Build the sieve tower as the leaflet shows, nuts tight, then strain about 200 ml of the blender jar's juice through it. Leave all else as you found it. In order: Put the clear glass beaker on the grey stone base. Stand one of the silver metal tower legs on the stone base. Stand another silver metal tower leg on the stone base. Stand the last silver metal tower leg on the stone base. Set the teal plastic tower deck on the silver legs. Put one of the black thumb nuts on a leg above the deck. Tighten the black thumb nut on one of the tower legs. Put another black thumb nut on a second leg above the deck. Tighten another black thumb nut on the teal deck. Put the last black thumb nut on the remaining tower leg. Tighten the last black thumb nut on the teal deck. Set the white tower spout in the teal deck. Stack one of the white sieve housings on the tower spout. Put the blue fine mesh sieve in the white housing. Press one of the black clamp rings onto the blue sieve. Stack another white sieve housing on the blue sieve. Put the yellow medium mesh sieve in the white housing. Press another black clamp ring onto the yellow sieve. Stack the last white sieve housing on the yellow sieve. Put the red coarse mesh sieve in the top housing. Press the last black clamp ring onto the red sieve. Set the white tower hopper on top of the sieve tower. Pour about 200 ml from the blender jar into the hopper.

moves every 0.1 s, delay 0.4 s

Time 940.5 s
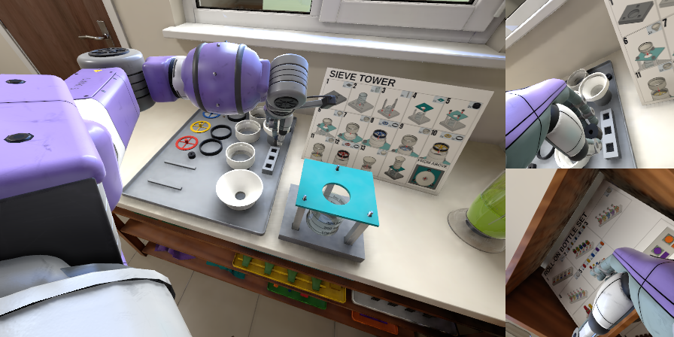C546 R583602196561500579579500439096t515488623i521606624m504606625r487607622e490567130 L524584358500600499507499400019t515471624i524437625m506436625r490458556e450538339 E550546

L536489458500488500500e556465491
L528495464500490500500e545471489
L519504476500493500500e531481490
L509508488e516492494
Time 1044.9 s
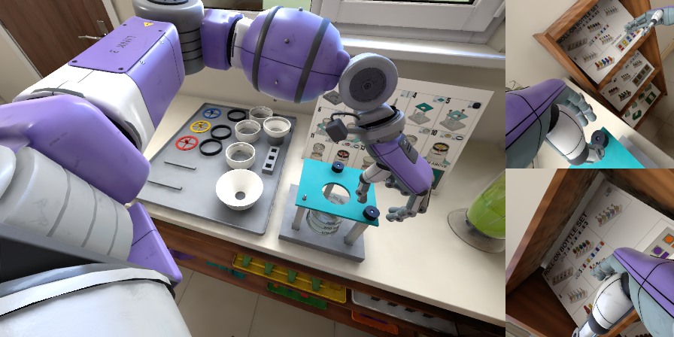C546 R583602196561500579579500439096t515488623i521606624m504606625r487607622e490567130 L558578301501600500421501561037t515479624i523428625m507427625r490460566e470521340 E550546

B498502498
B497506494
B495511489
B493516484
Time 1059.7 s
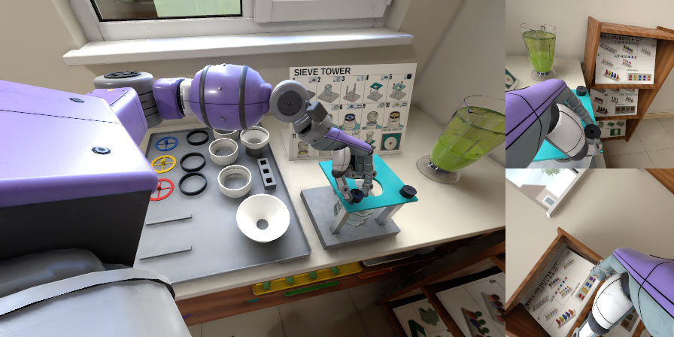C546 R583602196561500579579500439096t515488623i521606624m504606625r487607622e490567130 L551581309518576438404499471011t515471624i516434625m506456567r490458559e444546336 E550546

hold
hold
Lt501498500i500502500
Lt501500500i500501500
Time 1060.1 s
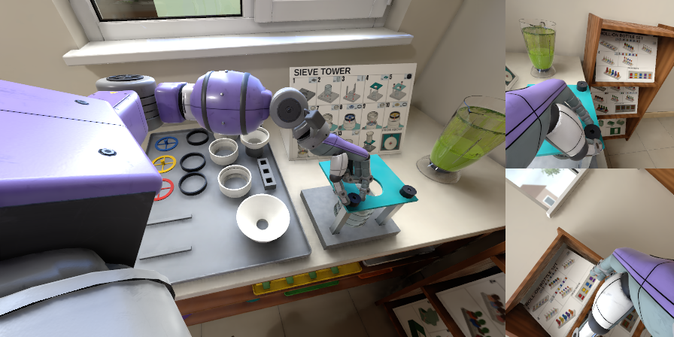C546 R583602196561500579579500439096t515488623i521606624m504606625r487607622e490567130 L551584309517576438404498471011t515471624i516434625m506456567r490458559e444548336 E550546

Lt500501500i500499500
Lt500502500i500498500
Lt500502500i500497500
Lt500503500i500497500
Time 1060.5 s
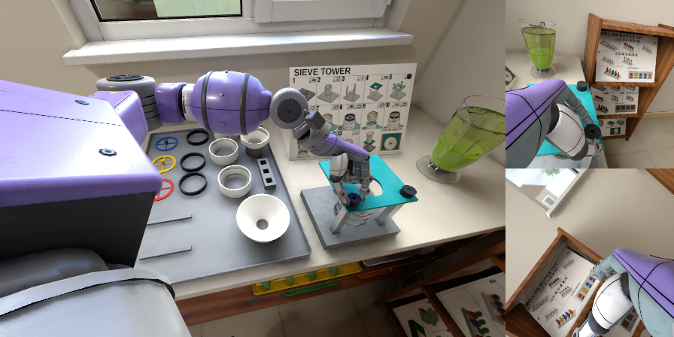C546 R583602196561500579579500439096t515488623i521606624m504606625r487607622e490567130 L551584309517576438404498471012t516472625i516434626m506456567r490458559e444548336 E550546

Lt500505500i500496500m500500502r500501503
Lm500501505r500501505
Lm500500505r500501505
Lm500500504
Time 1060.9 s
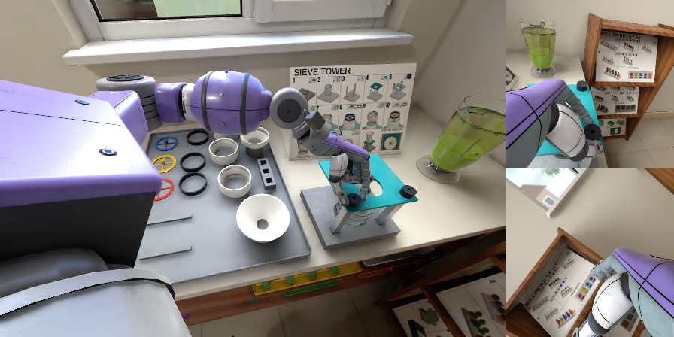C546 R583602196561500579579500439096t515488623i521606624m504606625r487607622e490567130 L551584309517576438404498471015t516474625i516431626m506456567r490458559e444548336 E550546

Lm500500503r500501502
Li499500500
L500495500
L500484500501499501500
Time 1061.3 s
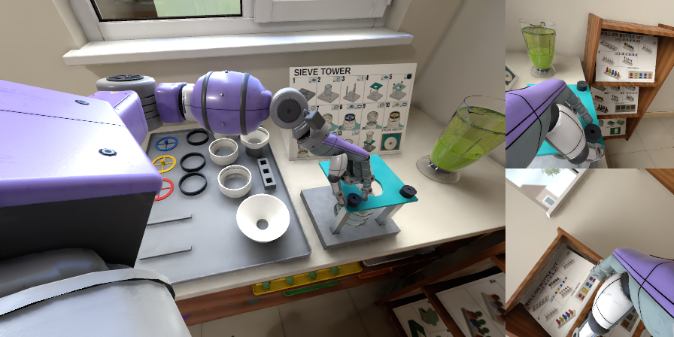C546 R583602196561500579579500439096t515488623i521606624m504606625r487607622e490567130 L551584309517576438404498471021t515478625i516428626m506456572r490459564e444548336 E550546

L499481499502494503500
L499487498504488506500
L499495498506485508500
L500497498507484508500
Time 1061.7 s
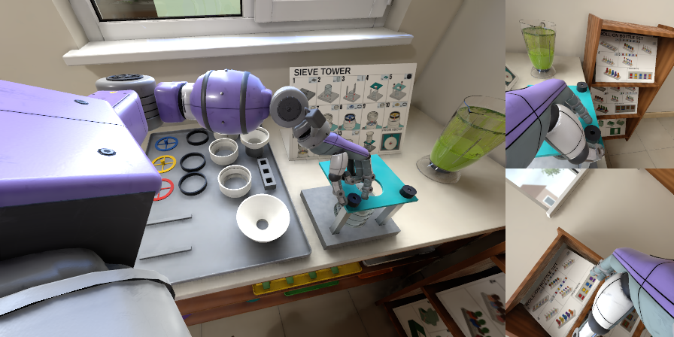C546 R583602196561500579579500439096t515488623i521606624m504606625r487607622e490567129 L551582309517576438404498471021t515478625i515428626m506457574r490460566e444547336 E550546

L501498498506483508500e510494504
L501498498506483508500
L500498498506484508500
L500498499506483509500
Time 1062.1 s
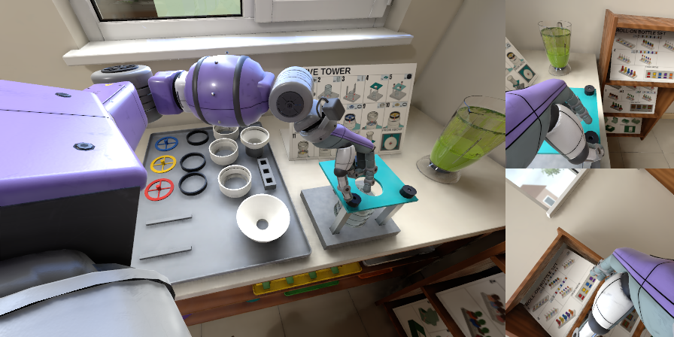C546 R583602196561500579579500439096t515488623i521606624m504606625r487607622e490567130 L551577309520582446411492455021t515478625i515428626m506457574r490460566e445544337 E550546

L501499499507483509500
L501499498507483508500
L501499497506483508500
L501499498506484508500
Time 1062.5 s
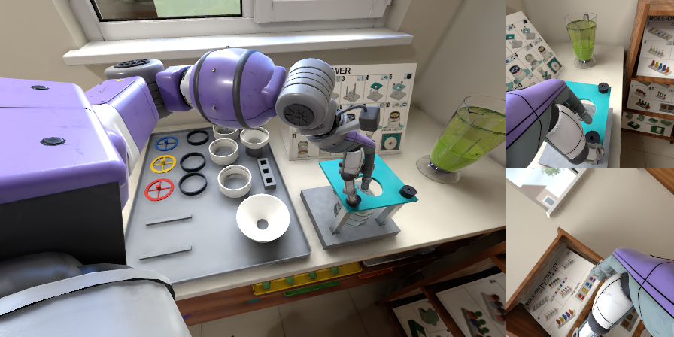C546 R583602196561500579579500439096t515488623i521606624m504606625r487607622e490567130 L551577308522589460427488433021t515478625i515428626m506457574r490460566e451542339 E550546

L501499498507484509500
L501499498507484509500e538492497
L501498498507483509500e538483496
L501499498506483509500e536477495
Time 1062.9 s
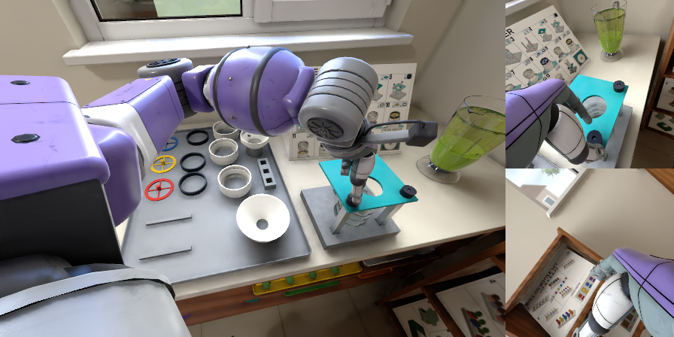C546 R583602196561500579579500439096t515488623i521606624m504606625r487607622e490567130 L551576308520594474448488416021t515478625i515428626m506457574r490460566e464542340 E550546

L501500498506483509500e535475493
L501499498506484508500e532475491
L501499499506486507500e529477489
L501499499505488507500e525477489
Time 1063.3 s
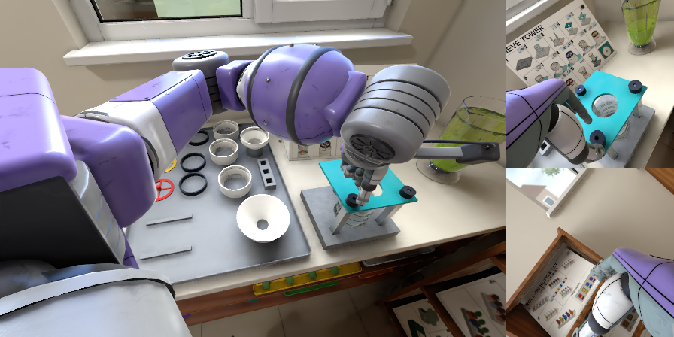C546 R583602196561500579579500439096t515488623i521606624m504606625r487607622e490567130 L551576308512598487471491405021t515478625i515428626m506457574r490460566e480539339 E550546

L501499499503491505500e515482493
hold
L500500500
hold
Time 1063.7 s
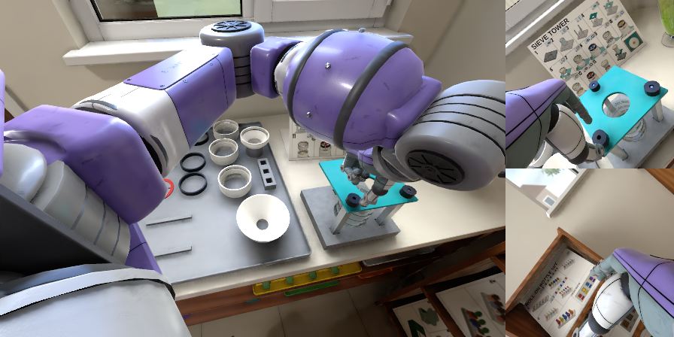C546 R583602196561500579579500439096t515488623i521606624m504606625r487607622e490567130 L551576308503600498495498400021t515478625i515428626m506457574r490460566e493528335 E550546

hold
Lt500501500i500498500m500500501
Lt499508501i501490501m499499511
Lt499520501i503479501m498488532
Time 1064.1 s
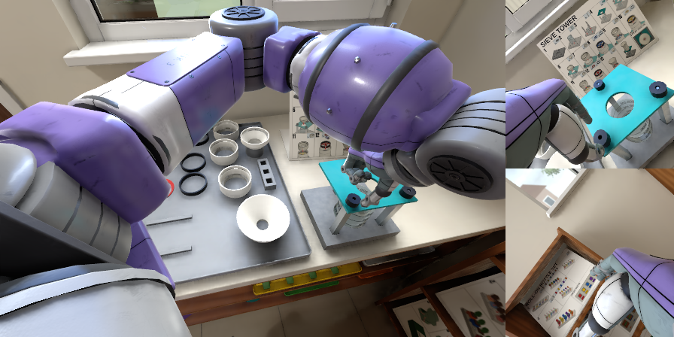C546 R583602196561500579579500439096t515488623i521606624m504606625r487607622e490567130 L552576308500600500501500400021t515478625i515428626m506457574r490460566e497524333 E550546

Lt500528499i507474499m497459546
Lt500525497i506481498m500446538
Li506487497m502451517
hold
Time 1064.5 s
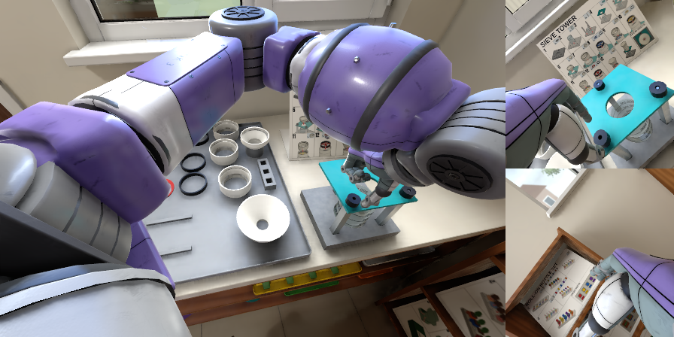C546 R583602196561500579579500439096t515488623i521606624m504606625r487607622e490567130 L552576308500600500500500400029t515483625i515421627m506457581r490460566e497524333 E550546

Lm501488499
hold
Lm500498500
hold
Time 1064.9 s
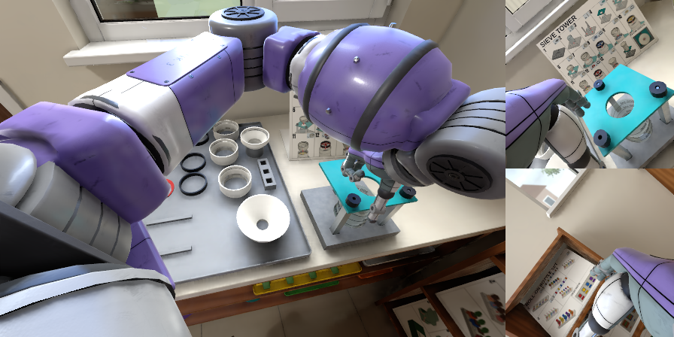C546 R583602196561500579579500439096t515488623i521606624m504606625r487607622e490567130 L552576308500600500500500400096t515510623i523396625m506401626r490460566e497524333 E550546

Lt500490501i500509501m500504500
Lt500484502i500514502m500510500
Lt500483501i500515501m500512500
Lt500486500i500513500m500512500
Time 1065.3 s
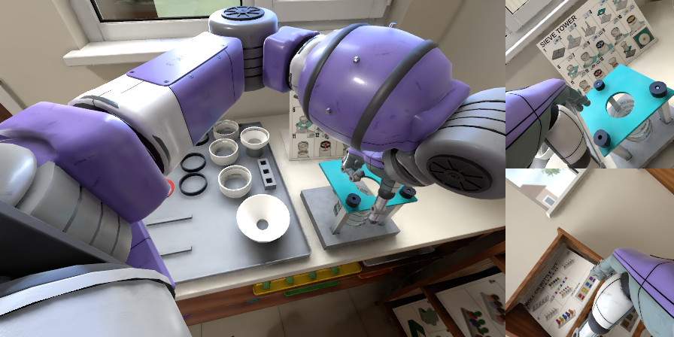C546 R583602196561500579579500439096t515488623i521606624m504606625r487607622e490567130 L552576308500600500500500400096t515512623i524394624m506393625r490460566e497524333 E550546

Lt500488500i500511500m500512500
Lt500488500i500512500m500512500
Lt500489500i500512500m500512500
Lt500491500i500511500m500512500
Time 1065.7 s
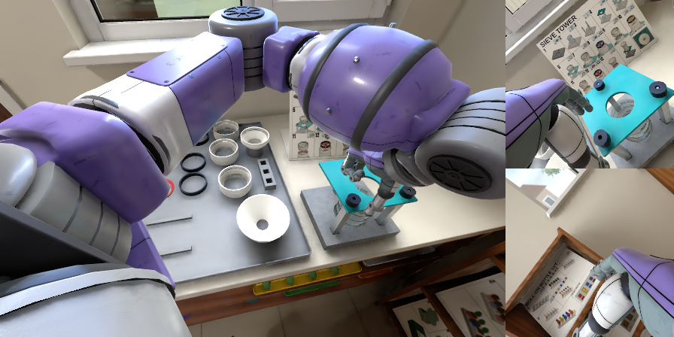C546 R583602196561500579579500439096t515488623i521606624m504606625r487607622e490567130 L552576308500600500500500400073t515495624i524409626m506404625r490460566e497524333 E550546

Lt500498500i500505500m500511500
Lt500498500i500503500m500505500
Lt501502500m501500500
Lt501496499i500504499m500501499r500500499
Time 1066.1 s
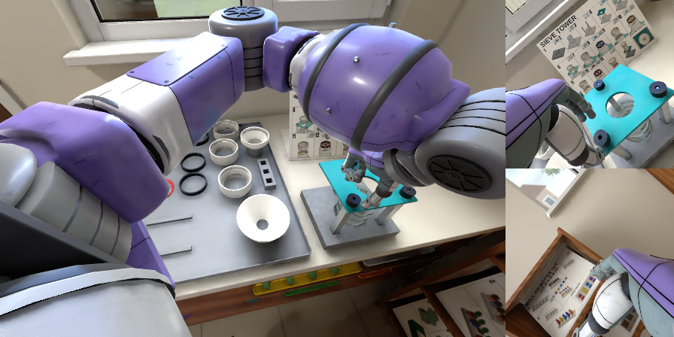C546 R583602196561500579579500439096t515488623i521606624m504606625r487607622e490567130 L552576308500600500500500400044t515481624i524425626m506420625r490460566e497524333 E550546

Lt500498500i500501500m500503500r500500501
Lt500497500i500501500m500502500r500499500
Lt500501501i500498501m500499501r500500501
Lt500501500i500499500m500501500
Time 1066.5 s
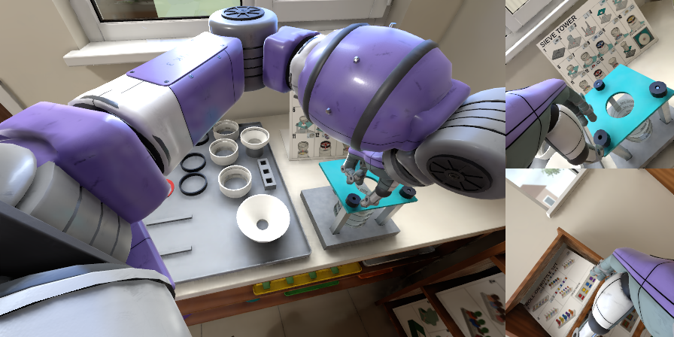C546 R583602196561500579579500439096t515488623i521606624m504606625r487607622e490567130 L552576308500600500500500400037t515479624i524429625m506426625r490460566e497524333 E550546

L500503500m500501500
L500511501e501496499
L500516501e501494499
L500513501t500499500e501495499
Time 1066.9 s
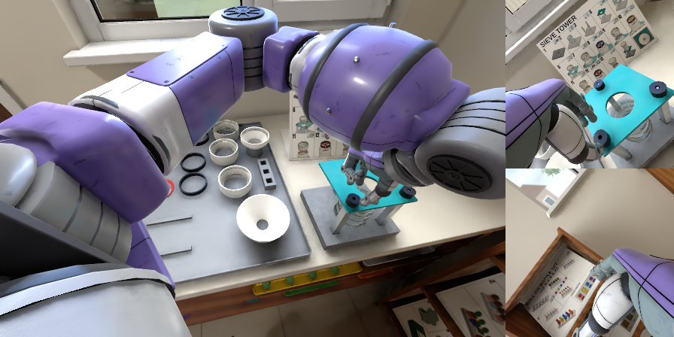C546 R583602196561500579579500439096t515488623i521606624m504606625r487607622e490567130 L552576308500600500500500400034t515477624i524430626m506428625r490460566e497524333 E550546

L500510500e500496500
L500507500e501495499
L500505500e502495498
hold
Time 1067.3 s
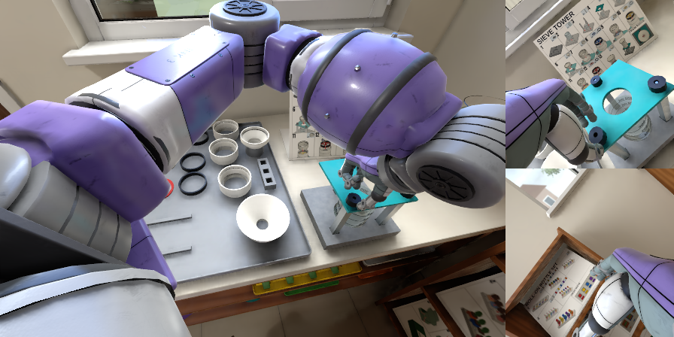C546 R583602196561500579579500439096t515488623i521606624m504606625r487607622e490567130 L551580308500600500500500400034t515478624i524429625m506429625r490460566e497523333 E550546

hold
Li500501500m500501500
Lt500496500i500505500m500505500
hold
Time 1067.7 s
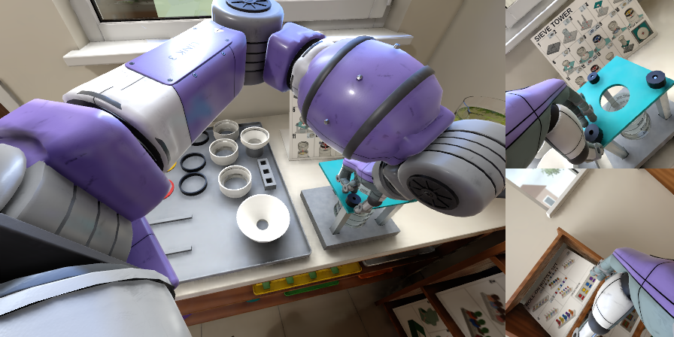C546 R583602196561500579579500439096t515488623i521606624m504606625r487607622e490567130 L552584308500600500500500400033t515477624i524429625m506429625r490460566e498521332 E550546

Lt500496500i500505500m500505500
Lt500497500i500505500m500505500
Lt500497500i500505500m500505500
Lt500501500i500501500m500501500
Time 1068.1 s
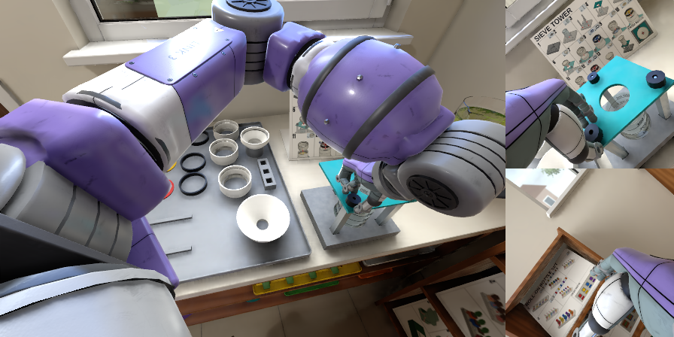C546 R583602196561500579579500439096t515488623i521606624m504606625r487607622e490567130 L552583308500600500500500400028t515475624i524432625m506432625r490460566e498521332 E550546

Lt500496499i499501499m500501499r500500499
Lt501491498i499503499m500503499r500500497
Lt501488497i499505498m500504498
Lm500505498r500500497
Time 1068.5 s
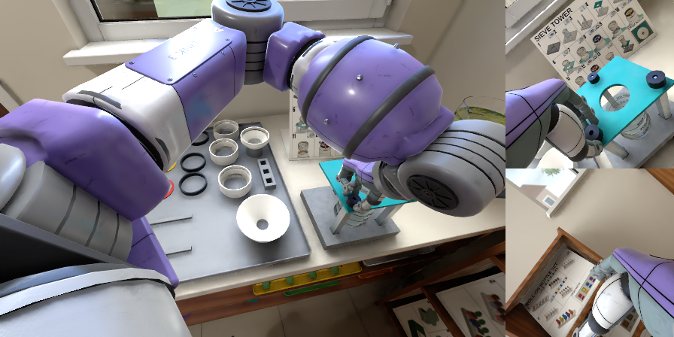C546 R583602196561500579579500439096t515488623i521606624m504606625r487607622e490567130 L552583308500600500500500400022t515473624i524437626m506437626r490460566e498521332 E550546

Li499506499m500506498r500500497
Lt500489498i499506499r500500497
Lr500500497
Lr500500497
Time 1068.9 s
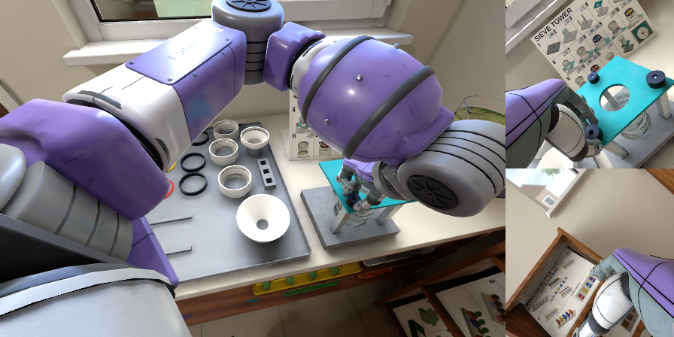C546 R583602196561500579579500439096t515488623i521606624m504606625r487607622e490567130 L552583308500600500500500400020t515472624i524437625m506437625r490460564e498521332 E550546

hold
L500500500500516499500t501489497r500499498e490487503
L500501500500538499500e470482510
L499501500500551500500
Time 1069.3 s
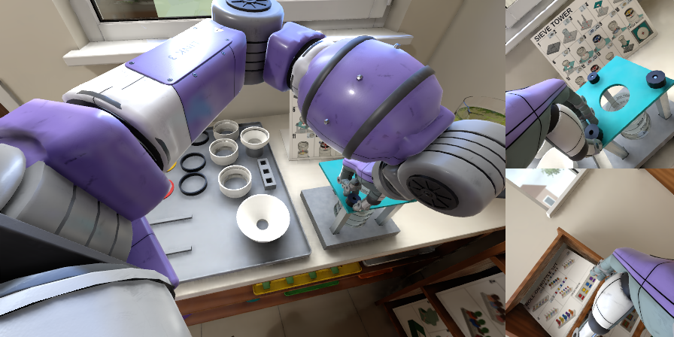C546 R583602196561500579579500439096t515488623i521606624m504606625r487607622e490567130 L552583308500600500500500400020t515471624i524437626m507437625r490460560e498521332 E550546

L499500500500555500500r500499499
L500500500500555500500
L500501500500555500500
L500501500500552500500t499490497r500499499e454504504
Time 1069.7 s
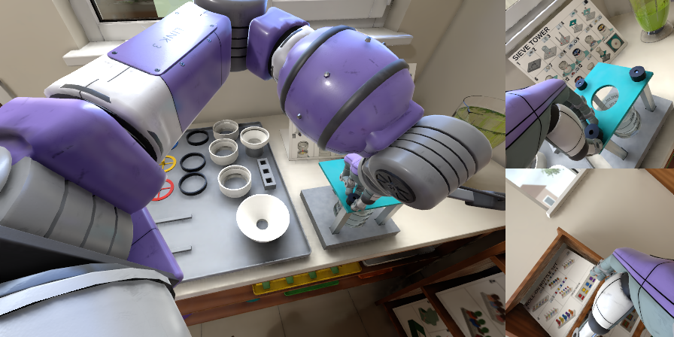C546 R583602196561500579579500439096t515488623i521606624m504606625r487607622e490567130 L552583308500600500465500406019t516471624i524437626m507437625r490459557e492517334 E550546

L499501500499546500500
L500501501499543500500
L500501501499540500500
L500500501499538499500
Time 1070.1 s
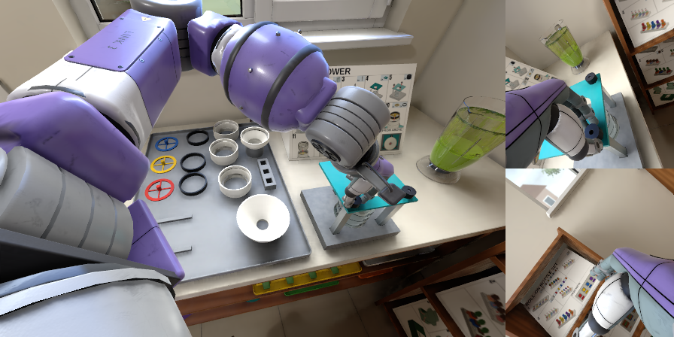C546 R583602196561500579579500439096t515488623i521606624m504606625r487607622e490567130 L552584308499600501408500461019t516471624i524437626m507437625r490458557e470519340 E550546

L501500501500537499500
L501501501500540500500e512516502
L500501500500543500500
L500500500500547500500
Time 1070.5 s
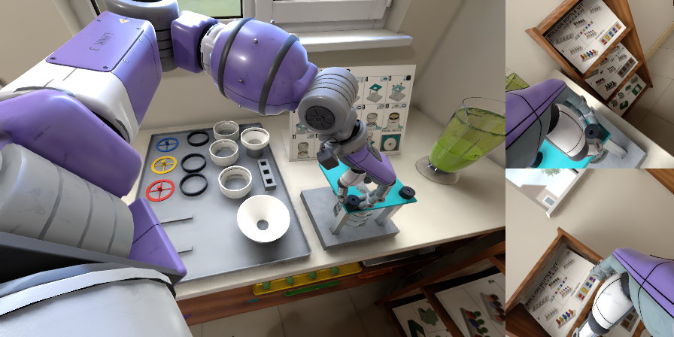C546 R583603196561500579579500439096t515488623i521606624m504606625r487607622e491568130 L552585308499600500403499523019t516471624i524437626m507437625r490457556e461519340 E550546

L500500500500552500500
L500501499500556500500e547508495
L500501499500556500500
L500500500501555500500t498490497
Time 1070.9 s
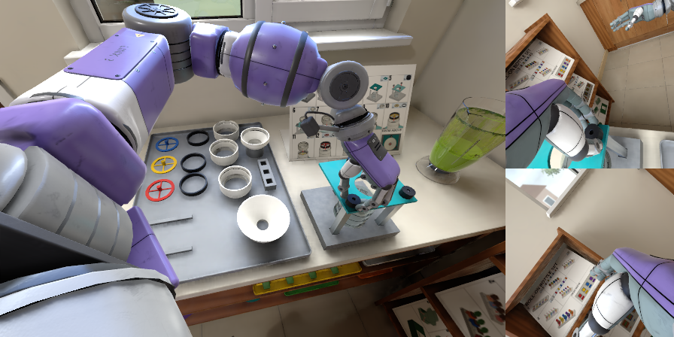C546 R583603196561500579579500439096t515488623i521606624m504606625r487607622e490567130 L552584308500600500432500573019t516471624i524437626m507437625r490457556e465525340 E550546

L500501500501556501500e548501485
L500501500501556501500
L500500500501556500500e541492481
L500500500501542500500
